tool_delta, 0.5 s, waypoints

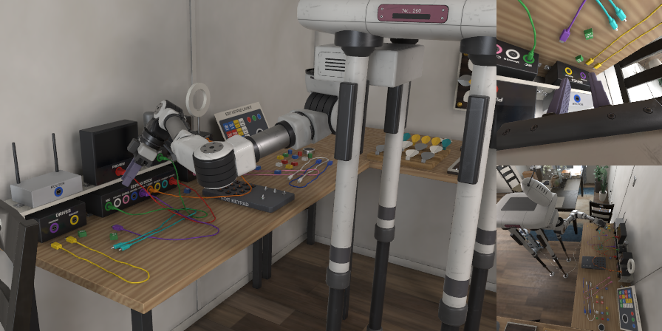R -344 501 1443, -55 82 -14, 26 1 -97, 31. Base. Camera 665, 0 30 95, 100 -1 0

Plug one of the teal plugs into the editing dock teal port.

R532599572460500443500
